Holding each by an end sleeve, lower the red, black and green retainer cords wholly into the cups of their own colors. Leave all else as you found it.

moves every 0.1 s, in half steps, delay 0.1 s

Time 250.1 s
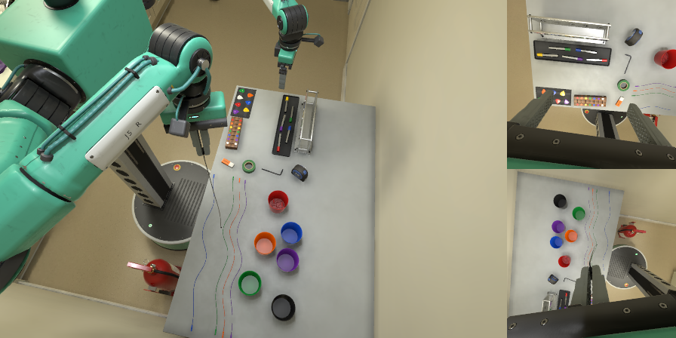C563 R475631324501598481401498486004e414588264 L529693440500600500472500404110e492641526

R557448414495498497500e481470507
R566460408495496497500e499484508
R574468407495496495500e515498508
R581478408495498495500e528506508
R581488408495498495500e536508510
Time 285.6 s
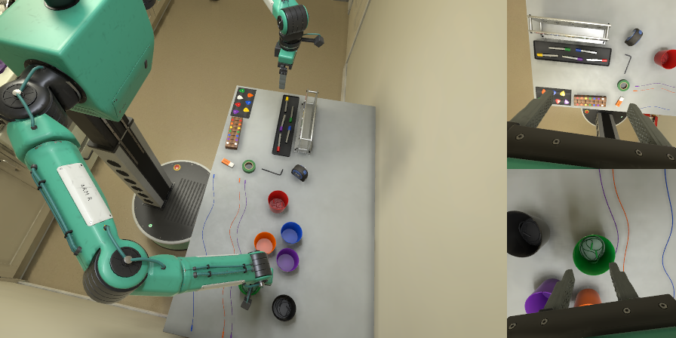C563 R498763274493600494401494512059e432647268 L529693440500600500472500404110e492641526

R498458502
R498478500
hold
hold
hold
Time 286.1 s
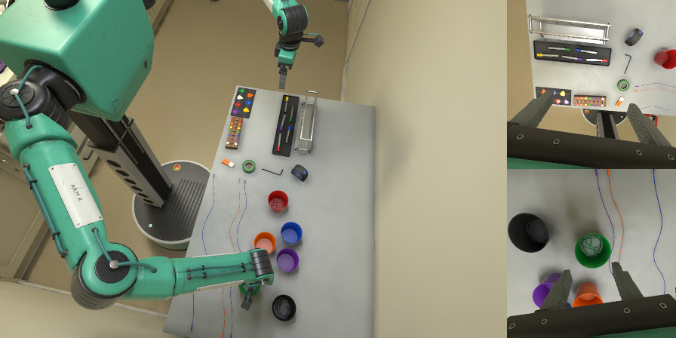C563 R498755274492600494401493512060e430642265 L529693440500600500472500404110e492641526

hold
hold
R496498503
hold
R496498501
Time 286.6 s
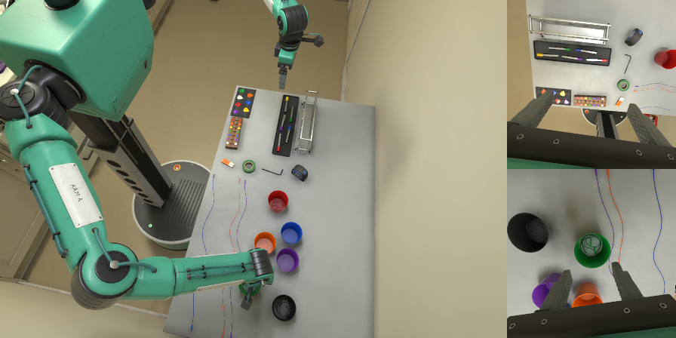C563 R498755274492600494401493512060e430642265 L529693440500600500472500404110e492641526

hold
hold
hold
hold
hold
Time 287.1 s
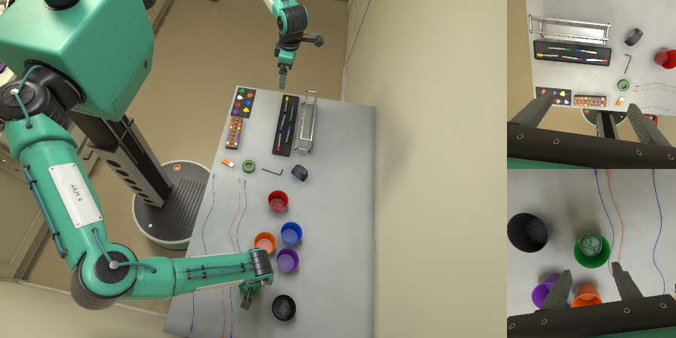C563 R498755274492600494401493512060e430642265 L529693440500600500472500404110e492641526

hold
hold
hold
hold
hold
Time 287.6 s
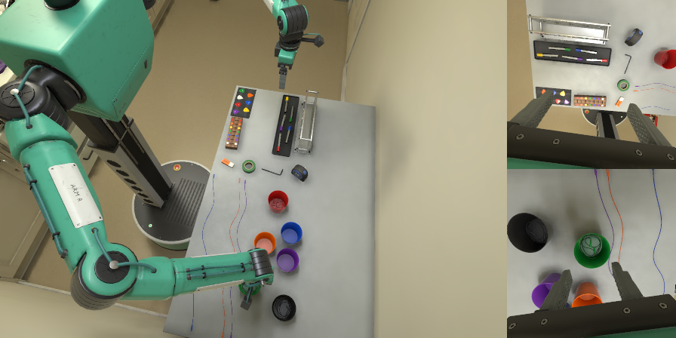C563 R498755274492600494401493512060e430642265 L529693440500600500472500404110e492641526

hold
hold
hold
hold
hold
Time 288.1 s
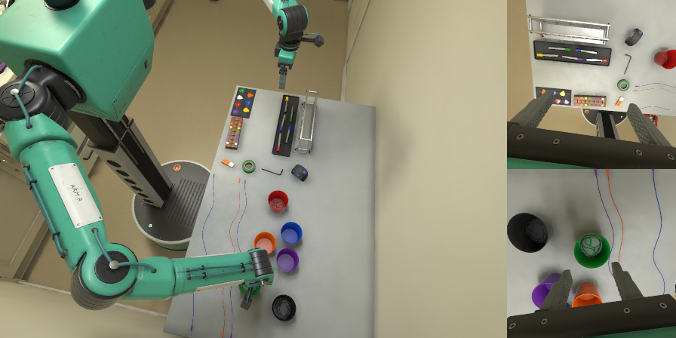C563 R498755274492600494401493512060e430642265 L529693440500600500472500404110e492641526

done
